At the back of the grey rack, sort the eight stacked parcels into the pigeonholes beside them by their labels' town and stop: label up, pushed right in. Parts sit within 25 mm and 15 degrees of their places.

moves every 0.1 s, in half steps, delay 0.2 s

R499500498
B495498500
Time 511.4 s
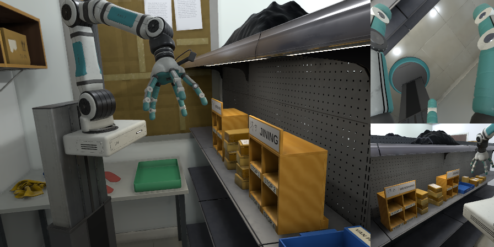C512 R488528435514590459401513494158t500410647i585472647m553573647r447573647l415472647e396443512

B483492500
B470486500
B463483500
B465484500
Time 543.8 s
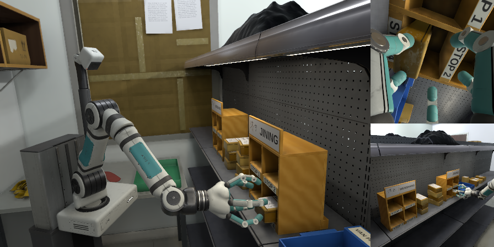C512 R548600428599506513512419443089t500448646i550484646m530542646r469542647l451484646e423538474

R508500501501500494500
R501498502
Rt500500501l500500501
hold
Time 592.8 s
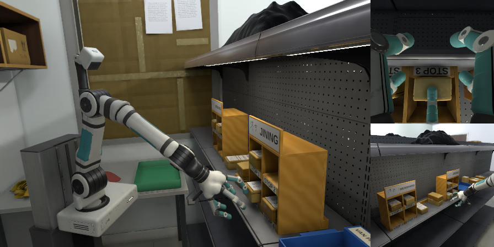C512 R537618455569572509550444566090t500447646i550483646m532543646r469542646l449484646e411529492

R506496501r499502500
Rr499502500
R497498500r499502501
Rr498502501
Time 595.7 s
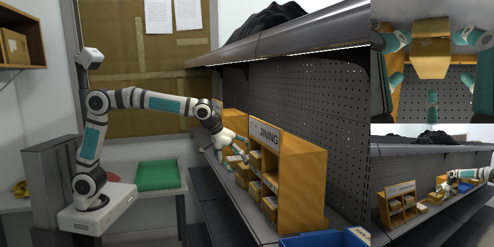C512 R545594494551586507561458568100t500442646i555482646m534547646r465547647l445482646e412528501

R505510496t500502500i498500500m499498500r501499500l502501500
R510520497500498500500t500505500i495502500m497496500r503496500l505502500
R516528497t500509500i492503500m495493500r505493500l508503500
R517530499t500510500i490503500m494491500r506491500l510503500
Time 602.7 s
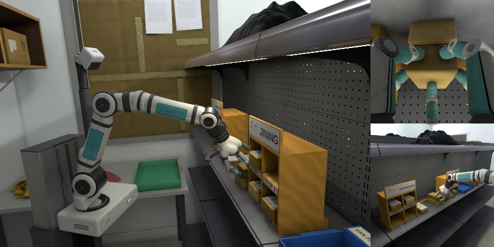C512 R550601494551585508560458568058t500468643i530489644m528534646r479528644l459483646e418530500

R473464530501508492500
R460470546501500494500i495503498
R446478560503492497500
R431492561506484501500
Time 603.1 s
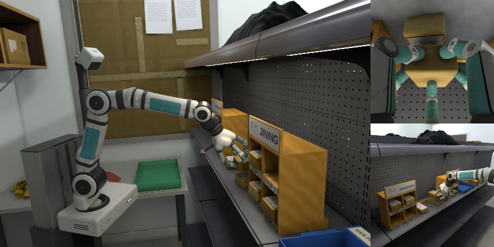C512 R545594500555583506560455566057t500468643i531488644m528534647r480527644l459483646e409527503

R426506558506482501500
R432526543504490502500
R440546531501500504500
R450558521498508504500
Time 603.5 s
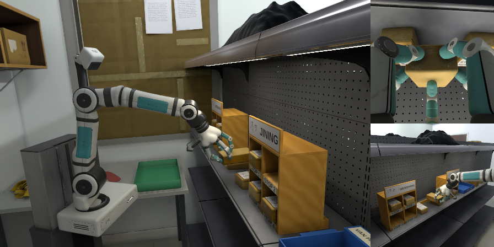C512 R530595513554583514554453570057t500468643i531488644m528534647r480527644l459483646e396525504

R457560514498512504500
R468548508498510501500
R478532505496508498500
R487516503497504497500
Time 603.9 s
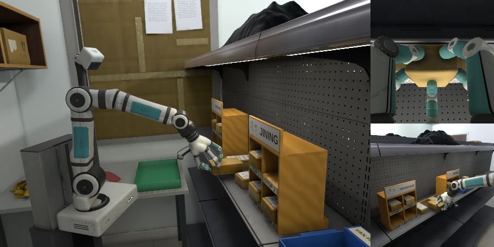C512 R521608516553584509560456567057t500468643i531488644m528534647r480527644l459483646e391525504

R494506502
R499504498500500497500
R497506497
R497510497
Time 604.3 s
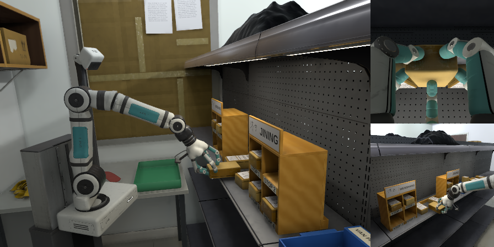C512 R520611517555584507560455566057t500468643i531488644m528534647r480527644l459483646e390525504

R499512498i497503499m491491497r503497499l511506497
R499510498i499501500m497497499r501499500l504502499
R499506498i501500500m500501500r500501500l499500500
Rt500499500
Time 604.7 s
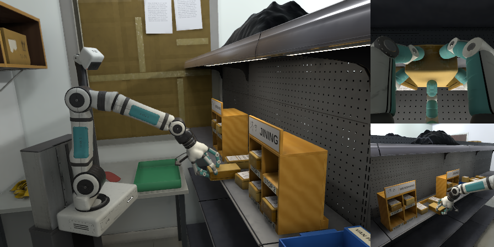C512 R520613517555583507560455566057t500468643i531488644m528534647r480527644l458483646e391525504

Rt500498500m500501500r499501500l499500500
Ri502499500r499501500
Rt500496500i503499500m502502500r498503501l497499500
Rt500490501i510497501m503506499r494509502l493499500
Rt500486503i514496502m504509500r489515503l490499500
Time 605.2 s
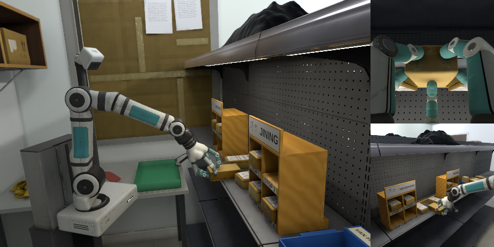C512 R520614517555583507560455566061t500466643i532488644m529536647r479528643l456482647e391525504

Rt500484503i517496502m505510500r489516502l489499500
Rt500487502i513497502m503507500r493511501
Ri508498501m501503500r497505501l496500500
Ri504499500m499500500r499501500l500501500
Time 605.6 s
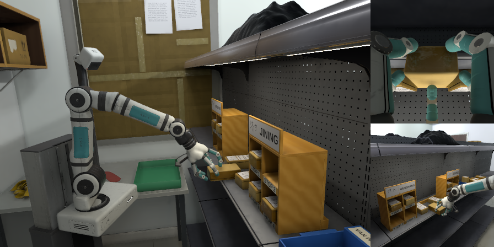C512 R520614517555583507560455566090t500450646i547484646m534545647r469542646l446481647e391525504

R496498498m499499500
R493496498t500499500l502501500
R490492498m499499500l502501500
R486490496l502501500
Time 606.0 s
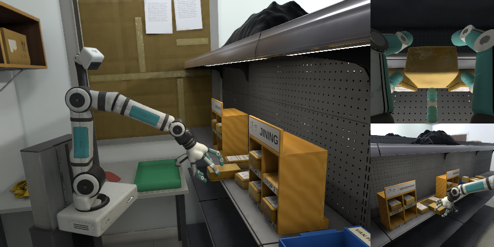C512 R520614517555583507560455566096t500445647i553482646m534546647r467545646l445482647e391525504

R482488497
R479484497
R482484497
R486490496
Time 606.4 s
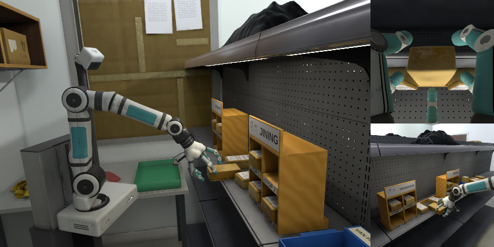C512 R516611517555583507560455566096t500444647i553482646m533546647r467545646l446482647e386525504

R492494496
hold
hold
hold
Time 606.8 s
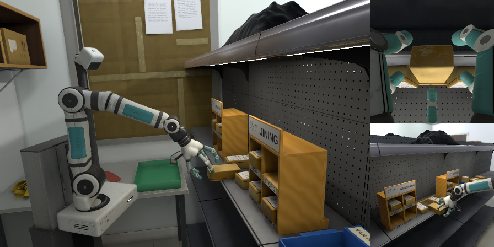C512 R515610516555583507560455566096t500444647i553482646m533546647r467545646l446482647e384525504

hold
hold
R499500498
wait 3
B496498500
B484493500
B470487500
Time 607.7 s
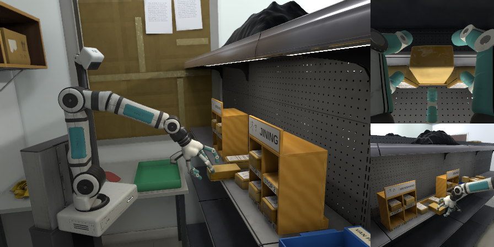C512 R514610516555583507560455566096t500444647i553482646m533546647r467545646l446483647e384525504

B460482500
B459481500
B466484501
B480491501
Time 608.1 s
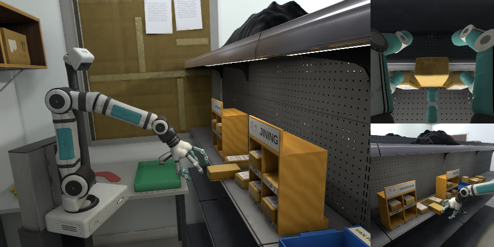C512 R497610514555583507560455566096t500444647i553482646m533546647r467545646l446483647e367525502

hold
hold
hold
hold
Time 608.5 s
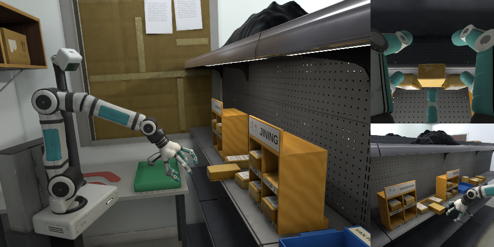C512 R493610514555583507560455566096t500444647i553482646m533546647r467545646l446483647e362525501

hold
hold
hold
hold
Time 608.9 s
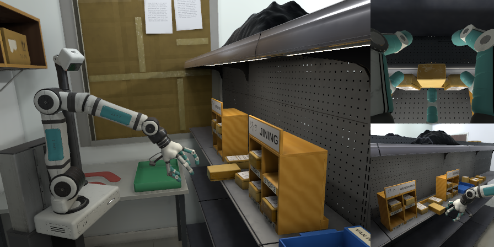C512 R493610514555583507560455566096t500444647i553482646m533546647r467545646l446483647e362525501

R500500497499498498500
R500500497496494495500
R503502495491488489500
R508504494486482480500
R513508494478474474500
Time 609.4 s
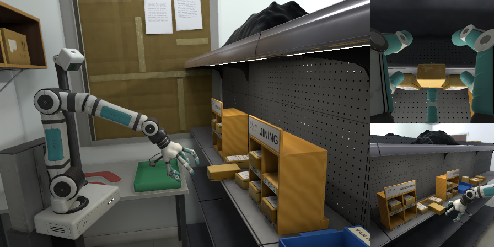C512 R493610514557582507556455569096t500444647i553482646m533546647r467545646l446483647e362525501

R515510493471466467500
R518512493464464462500
R518512493459464459500
R516512497457466460500
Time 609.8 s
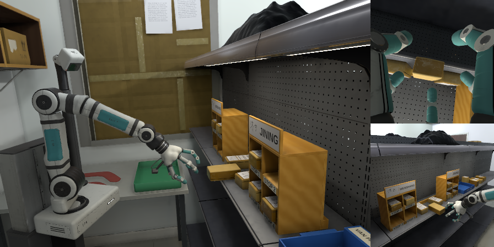C512 R497613512574567506526463589096t500444647i553482646m533546647r467545646l446483647e360525501

R515510496458472462500
R515510496455478461500
R516510497449478459500
R516510500446480459500
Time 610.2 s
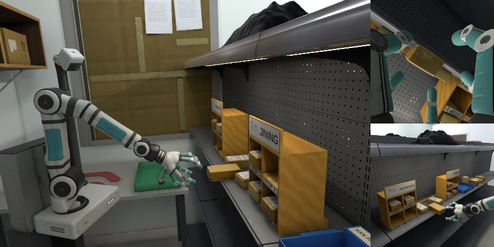C512 R502615512589546506498491600096t500444647i553482646m533546647r467545646l446483647e365525501

R515508503446482459500
R514506504444484460500
R514506504444486460500
R512506505447490463500
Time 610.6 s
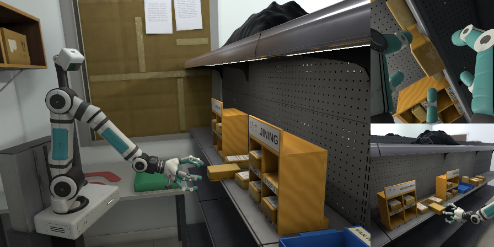C512 R505616513597523505488529595096t500444647i553482646m533546647r467545646l446483647e379526503

R512504505450492464500
R511502507458492467500
R508504504464494472500
R504502502472496479500
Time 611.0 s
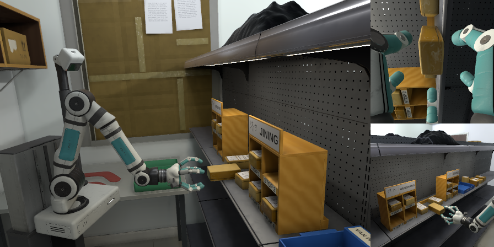C512 R508617514600499508494566575096t500444647i553482646m533546647r467545646l446483647e396530504

R501500502482498484500
R500498500490500490500
R500498500493500495500
hold
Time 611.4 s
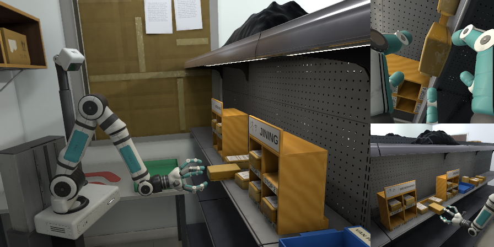C512 R510617515598487512503579561096t500444647i553482646m533546647r467545646l446483647e404534504

hold
hold
R503498500
R510498502
R518498503
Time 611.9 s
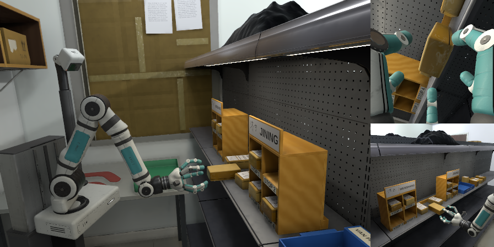C512 R510617516598486512504580559096t500444647i553482646m533546647r467545646l446483647e405534504

R527498504502502499500t500502500i498501500m499499500r501499500l502501500
R531498503t500505500i495502500m497496500r503496500l505502500
R531498503t500509500i492503500m495493500r505493500l508503500
R523498502t500510500i490503500m494491500r507491500l510503500
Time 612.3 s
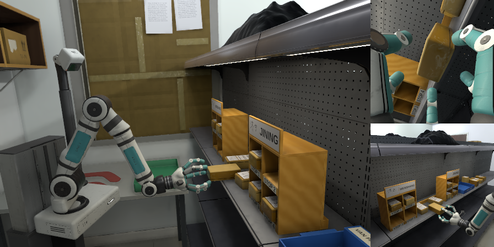C512 R515617517598486511505580560095t500445647i552483646m533545647r467544646l447483647e408536505

R513498500t500511500i489504500m493490500r507491500l511503500
Rt500511500i501500500m493490500r507491500l511503500
Rt500511500i502500500m493490500r500501500l511504500
Rt500511500m493491500l511504500
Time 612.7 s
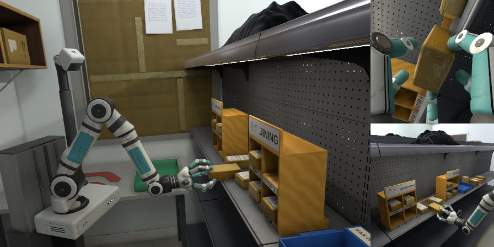C512 R520617517598486511505580560070t500459647i545485647m525534647r473536647l460487647e410537505

Rt500503500m493491500l512504500
Rt500502499i498500499m497495499r501498499l502500499
Rt500506497i491502498m497495497r506491498l506502497
Rt500512495i484505496m493490493r510486495l513504493
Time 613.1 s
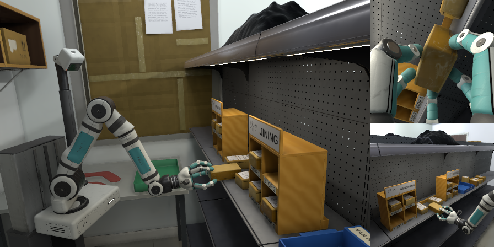C512 R520617517598486511505580560060t500466647i547485647m519526648r473538647l468490648e410537505

R499498498t500514494i481507495m490487492r512483494l517506492
Rt500513495
R494492499
R492486499t500511496
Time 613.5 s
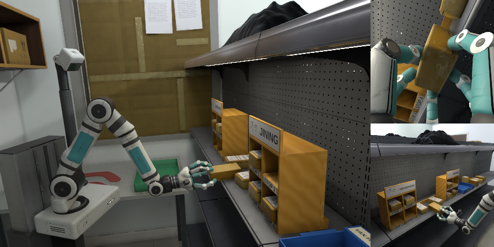C512 R520617517598486511505580560055t500468646i545485646m518525646r474535646l470490645e410537505

R487472497503500500500i481506495l514506494
R483462496508498501500m491487493
R482458497521496503500
R487460497533496506500
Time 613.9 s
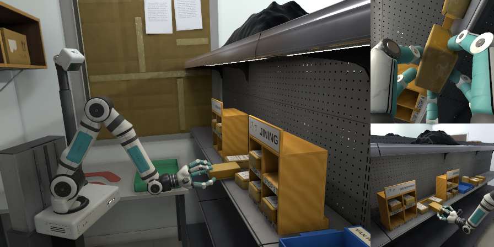C512 R518614517598486511504579561055t500468646i545486646m518525646r474535646l470490645e404534505

R493466498552494509500
R499472498565492514500
R504478499577492515500
R507482499585492518500
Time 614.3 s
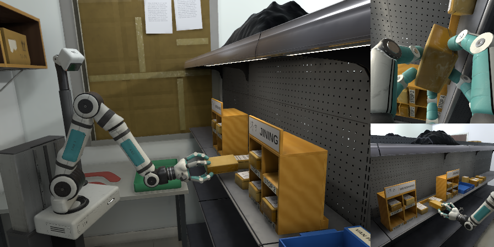C512 R517606517599490512495551586055t500468646i545486646m518525646r474535646l470490645e395530504

R508488501591492519500
R507492499592494520500
R507494496593496522500
R506492495593498522500
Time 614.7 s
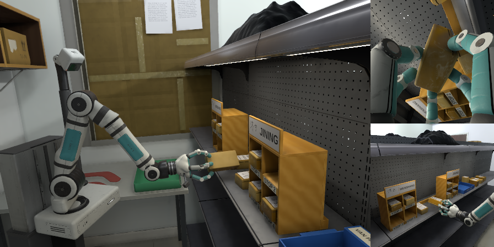C512 R519604517599495512488495599055t500468646i545485646m518525646r474535646l470490645e391528504

R504492492593502522500
R501492492593504525500
R501490492593506522500
R499488493593508522500r513485494l513506494
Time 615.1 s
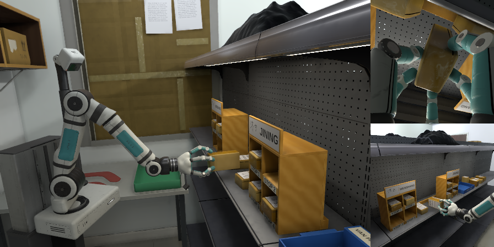C512 R520603516599504511494431572055t500468646i545485646m518525646r474535646l470490645e387527503

R499486496592508520500
R496484498589510520500
R496486501583512520500
R495486504575512519500
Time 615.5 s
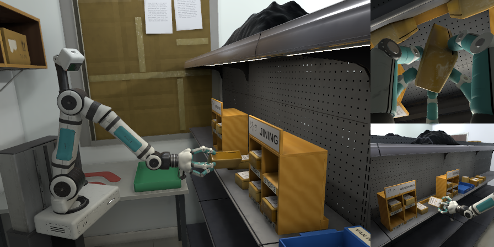C512 R521601515599512511511401511055t500468646i545485646m518525646r475536646l470490645e382526502

R495488504564510515500
R494490502551508512500
R496494501538506508500
R496494501525504505500i482508495r512484494l513506495
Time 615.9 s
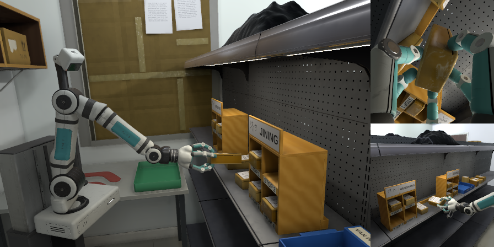C512 R520599516597519512522411459055t500468646i545485646m518525646r475536646l470490645e378525502

R497494500515504503500
R497494500508502501500
hold
hold
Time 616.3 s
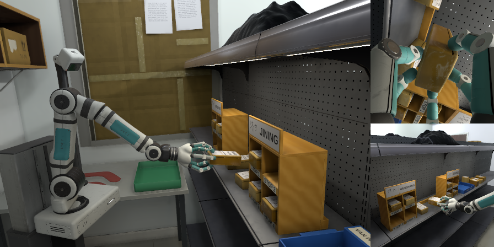C512 R520598517597521512524421444055t500468646i545486646m518525646r475535646l470490646e377525502

hold
R496498501502500499500
R492498506502500496500
R486496517502502493500
R480496529504502492500
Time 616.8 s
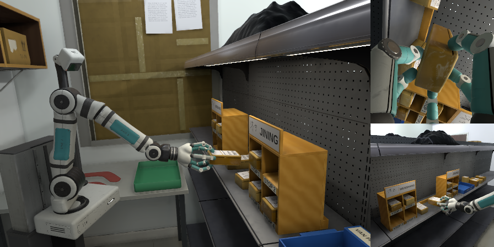C512 R519599517597520512524421443055t500468646i545486646m518525646r475535646l470490646e377525502

R471500544504502489500
R464506558503502485500
R457510574502504483500
R453514585500506484500
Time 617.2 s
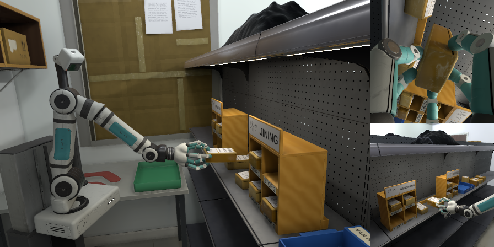C512 R514599527599512511516421441055t500468646i545486646m518525646r475535646l470490646e376525504

R453518591498506488500
R455520594
R459516598501500502500
R463510600502498509500
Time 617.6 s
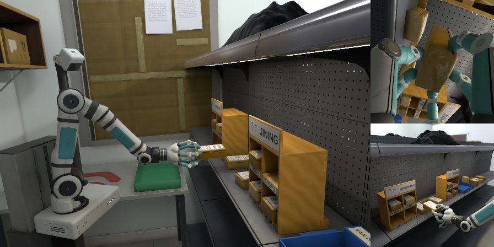C512 R505603546600504507507420441055t500468646i545486646m518525646r475535646l470490646e380526509

R472504595
R484500588499496506500
R501500571496494508500
R513496551498494510500
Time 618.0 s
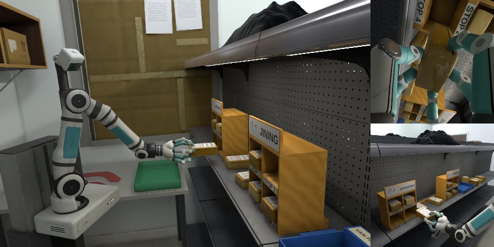C512 R499605567599510508512420441055t500468646i545486646m518525646r475535646l470490646e381527515

R518496529498494510500
R517494514499492508500
R511494504501494507500t500510497r513484494l512507495
R504494499
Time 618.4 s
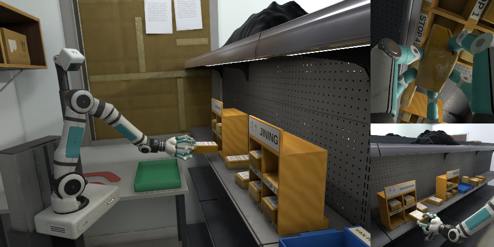C512 R502605576598517512521421443055t500468646i545486646m518525646r475535646l470490646e383528517

hold
R499498498500498500500
hold
hold
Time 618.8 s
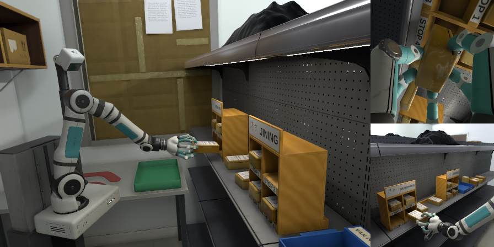C512 R503604576597519513523421443055t500468646i545486646m518525646r475535646l470490646e382528516

R506498498
R520500499501500502500
R541502503
R559502506503500500500
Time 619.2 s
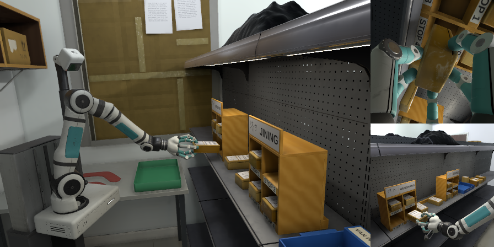C512 R505605576597519514524421443055t500468646i545486646m518525646r475535646l470490646e384528517

R573506507
R579506508500500497500
R575504506
R562504506500500497500
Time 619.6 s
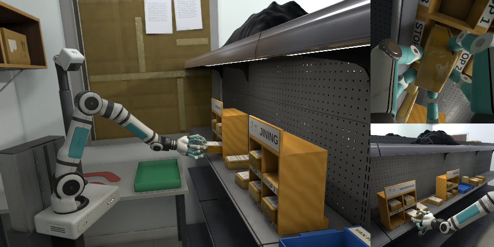C512 R523606578597519514523422442055t500468646i545486646m518525646r475536646l470490646e394532522

R543504506
R525506503t500507497i486506496m493490495r510488495l509505496
R513502500t500502499i495502499m498497499r504496499l503502499
R504500499t500499500i501500500m500501500r500500501l499500500
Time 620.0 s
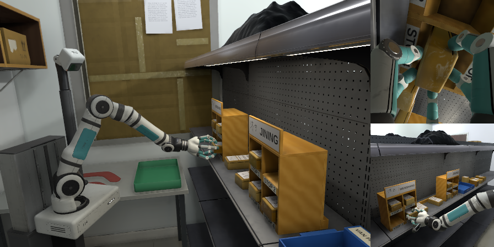C512 R532608579597518514523422442056t500468646i545486646m518525646r475536646l470490646e402536525

R499498498500500503500r499500500
R497498500499500506500t500499500m500500499r499500500l499500500
R497498500499500508500i501500500m500500499
R496498501497502513500t500497500i503499500m502502500r499502500l497499500
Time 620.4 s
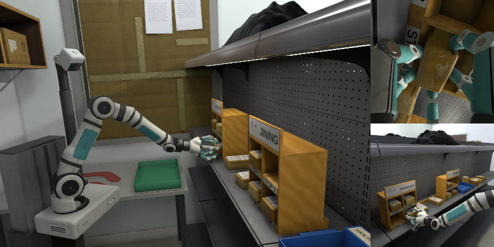C512 R533608579597521513525422443060t500466646i547485646m519527646r473537646l468489646e402536525

R494496499496502517500t500491500i507498500m506508500r496506500l491497500
R493496501497500518500t500484499i510497500m509513500r494508500l487496500
R494498499497500515500t500484499i510496500m509513500r493509500l486496500
R497496500498500510500t500490500m506509501l487496500
